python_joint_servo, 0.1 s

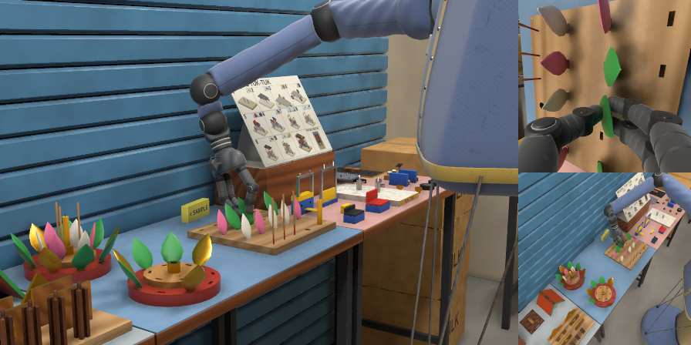R joints 92 58 -118 93 -76 21 148, 616 -478 43, -38 19 -91, 82 -40 -42, 1, tips 0 -12 176, 15 11 178, -15 11 178. Torso joints 810. Base. Camera 274 1370 503, 16 -97 -19, -99 -16 -1
arm.servo_j([1.605, 1.019, -2.062, 1.623, -1.327, 0.367, 2.582])
arm.gripper.move(0.001)
arm.move_thumb(0.000, -0.012, 0.176)
arm.move_index(0.015, 0.011, 0.178)
arm.move_middle(-0.015, 0.011, 0.178)
torso.move(0.810)
base.move(0.000, 0.000, 0.000)

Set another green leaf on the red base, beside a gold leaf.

arm.servo_j([1.647, 1.020, -2.090, 1.641, -1.334, 0.384, 2.584])
arm.gripper.move(0.000)
arm.move_thumb(0.000, 0.000, 0.170)
arm.move_index(0.015, 0.001, 0.174)
arm.move_middle(-0.015, 0.001, 0.174)
